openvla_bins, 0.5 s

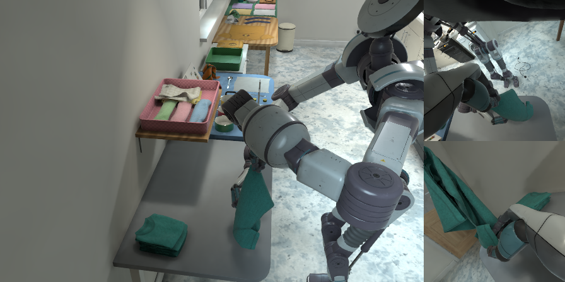R 158 260 1412, 33 86 -39, -92 21 -32, 31, tips 22 32 153, 30 84 154, 5 83 154. L 156 87 1221, -18 82 55, -92 6 -38, 0, tips 19 -51 153, 30 -58 153, 3 -64 156. Base. Camera 1892, -1 -83 -56

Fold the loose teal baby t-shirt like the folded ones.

125 129 127 128 128 128 37 128 132 128 128 123 128 128 122 128 128 128 128 128 128 128 0 128 128 128 128 128 128 128 128 128 128 128 128
